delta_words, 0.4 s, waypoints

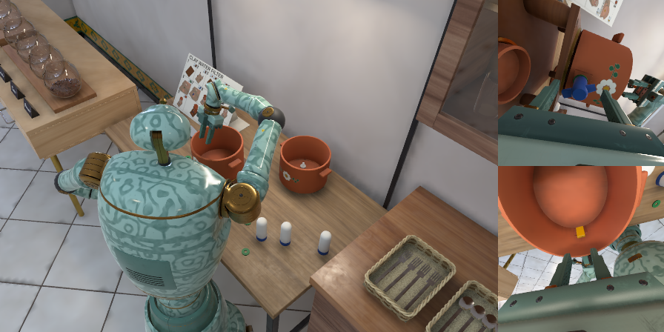R -189 1124 1245, -27 94 -22, 63 0 -78, 36. L -272 1283 1176, 78 0 63, -7 -99 8, 78. Base. Camera 1429, -1 72 70, 100 1 0

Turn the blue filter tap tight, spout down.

R right 0 tipaway 0 L right 0 tipnear 40 tipright 33 B500500500
